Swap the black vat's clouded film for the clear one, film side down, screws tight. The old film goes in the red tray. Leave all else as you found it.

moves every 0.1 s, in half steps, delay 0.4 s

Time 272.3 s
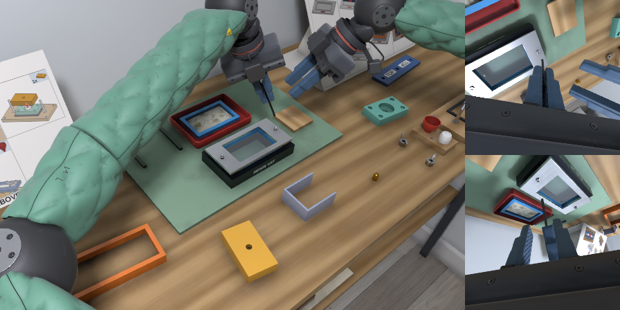C545 R534628428438578496508502400030e690604403 L524633427545589510589454506004e448607310

hold
hold
hold
R499496496
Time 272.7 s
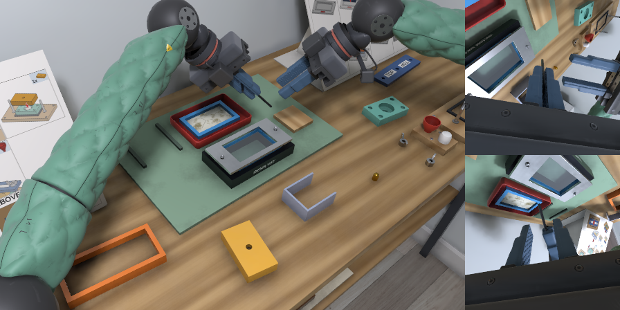C545 R530627427432574498502500400030e690605404 L518629426572568512569427501004e441626304

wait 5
L502496498
hold
hold
hold
R491506496500500500497
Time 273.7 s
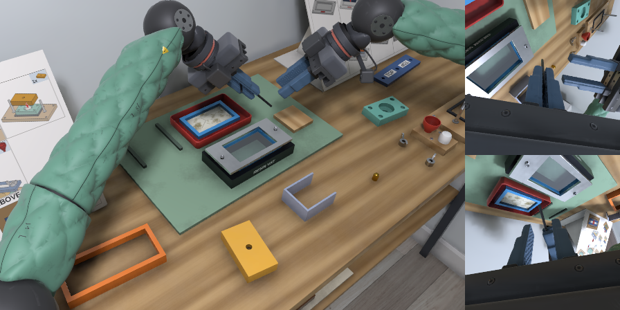C545 R530627427432573498502500400027e690605404 L518629426573567512568426501004e441627303

R481518496
R475524498
R477524497502502500495
R479522497
R481516496e476498510
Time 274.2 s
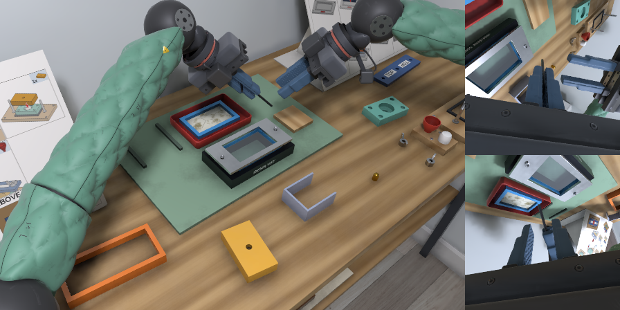C545 R529627427432573498502500400027e689605404 L518629426573567512568426501004e441627303

R489508496e483500508
hold
L501494496500500500500
R500498498500500500480
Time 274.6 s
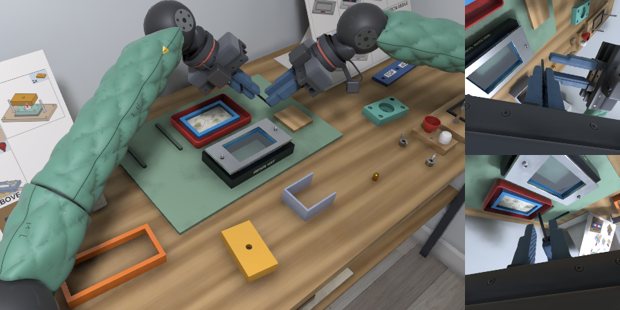C545 R524633427432574499502501400019e685606406 L518629426573567512568426501004e441627303

L500496498
hold
hold
hold
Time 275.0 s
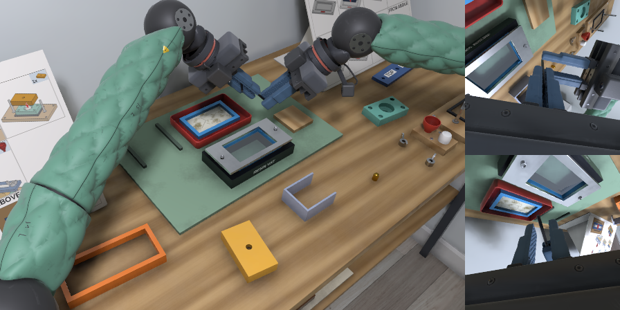C545 R523635426432574499502501400019e684605406 L518629426573567512568426501004e441627303

hold
L499496496500498500522
hold
hold
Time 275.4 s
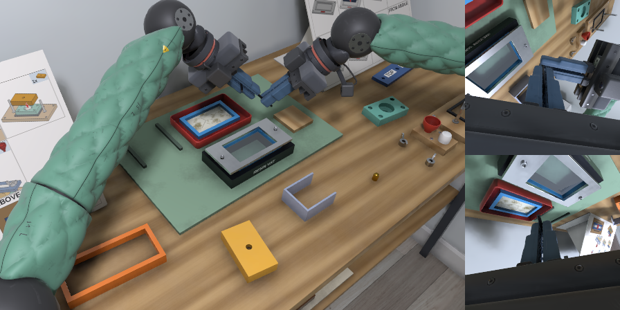C545 R523635427432574499502501400003e684605407 L518629426573567511568426501004e441627303

L500498498502500500500
R501496496 L493490495
L478476495
L460460489
L445450484500500502500
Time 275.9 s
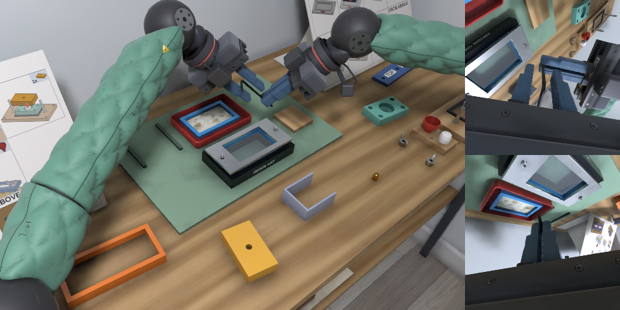C545 R523635427432574499502500400003e684605406 L518629426573567511568426501026e441627303

L435454468498500509500
L434470443496500519500
L436484424496500528500
L437496412495500534500e455458445
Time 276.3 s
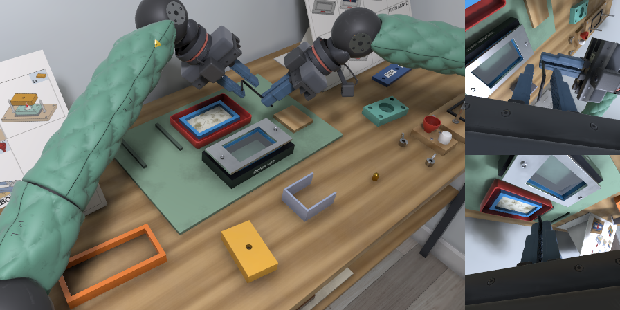C545 R523635427432574499502500400003e684605406 L514625425573567512568426501026e440625302

R509502502499508494500e491502504 L438500409494500536500e458456440
R525514513494520483500e490490502 L438502408494502536500e460460443
R542526523487534472500e488484503 L440502407493502534500e462464441
R558542530481546461500e485486506 L437504404494500536500
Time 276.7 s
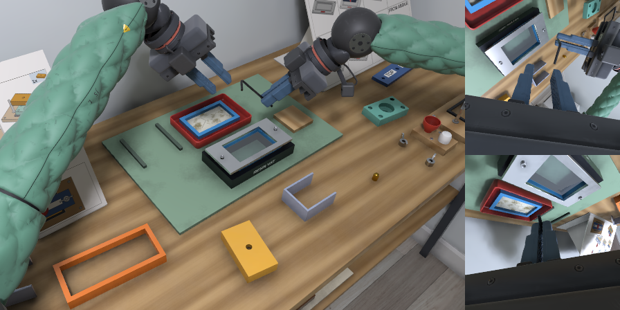C545 R523635426432574499502500400003e684605406 L499619414564576510577436502026e431617293

R567542532480554455500e477480507 L437502406494500536500
R573544533479556453500 L437500406494500536500
R571542531480554455500 L441498413493500534500
R570542529480554455500 L447500420493500530500
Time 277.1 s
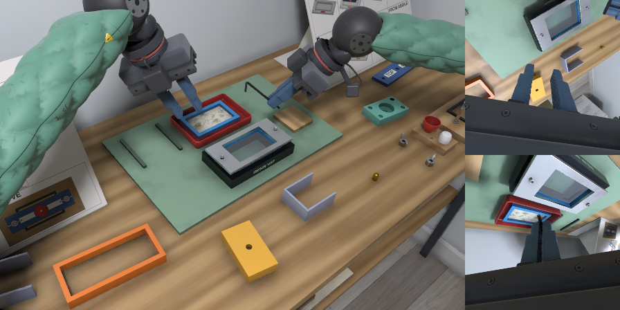C545 R528638429441581504487496401003e685604406 L486620394541591507591458504026e420607277

R563538523482550459500 L456500434494500526500
R547534516486538466500 L468500452496502519500e492484475
R531534511491524477500 L480496468499502513500
R515532505495512489500 L490496484499500504500
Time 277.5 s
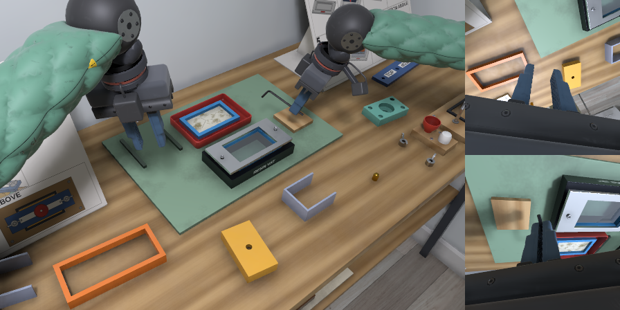C545 R543649437473596507447492416003e682600407 L472620374515599504599485506026e413600262

R506526499
R502518498e487502505
R501510496
R499504496
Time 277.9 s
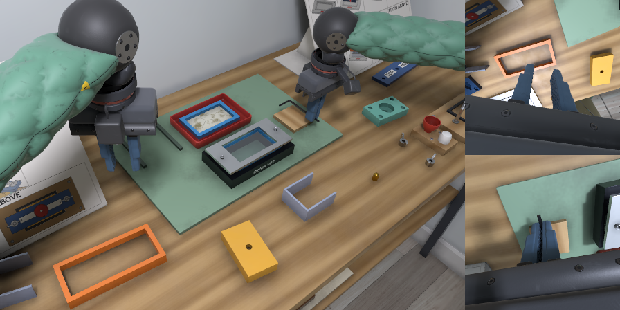C545 R554657442499600501423499436003e677600408 L465621364500600501600500505026e410595253

R500504498
hold
hold
hold
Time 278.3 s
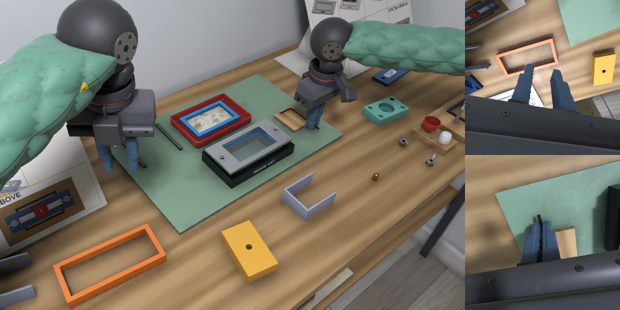C545 R555662442500600500422500437003e677600409 L464621363500600501600500506026e410595253

R499496496500500500527
hold
hold
hold
hold
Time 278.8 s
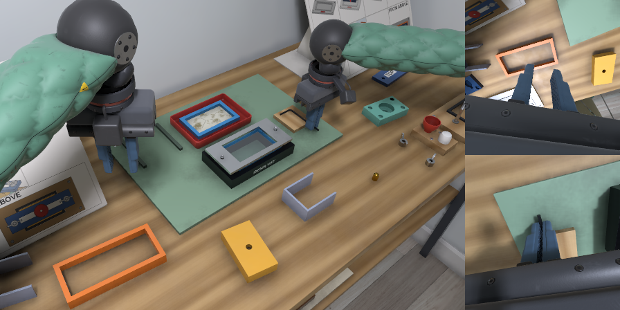C545 R555663442500600500422500437003e677601409 L464621363500600501600500506026e410595253

hold
R502486498
R502468498
R500454498
R502446498
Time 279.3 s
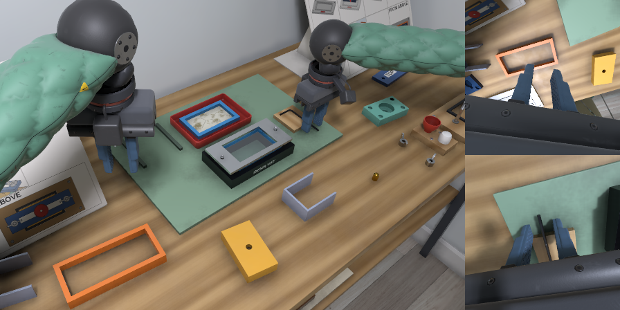C545 R555663442500600500422500437030e677601409 L464621363500600501600500506026e410595253

R507442496
R518436496e500484498
R526428496e507480494
R532422495e514478491
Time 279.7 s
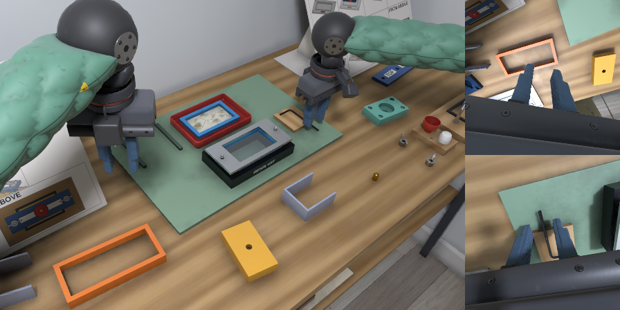C545 R555658442500600500422500437030e677599409 L464621363500600501600500506026e410595253

R529432493
R521448495
R513468495
R505486497
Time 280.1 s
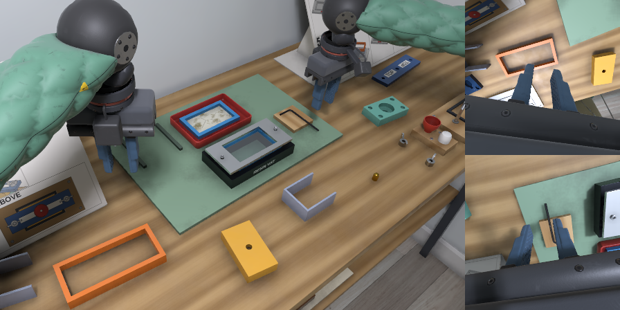C545 R558644442500600500422500437030e680596407 L464621363500600501600500506026e410595253

hold
hold
hold
hold
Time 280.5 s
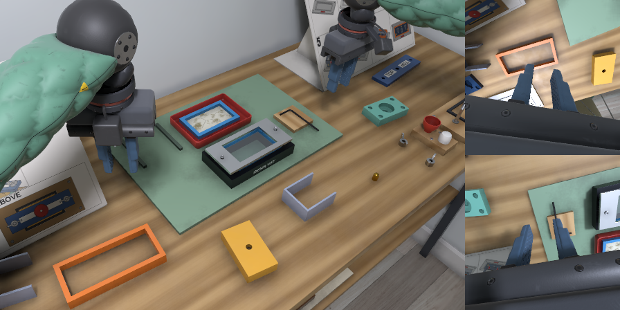C545 R563633441500600500422500437030e684593405 L464621363500600501600500506026e410595253

hold
hold
hold
hold
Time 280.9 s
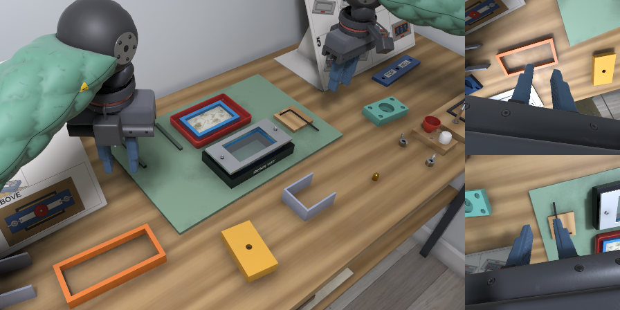C545 R564633441500600500422500437030e684593405 L464621363500600501600500506026e410595253

hold
hold
hold
hold
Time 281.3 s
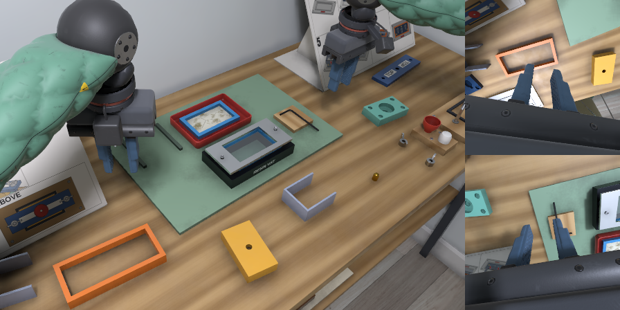C545 R564633441500600500422500437030e684593405 L464621363500600501600500506026e410595253

done
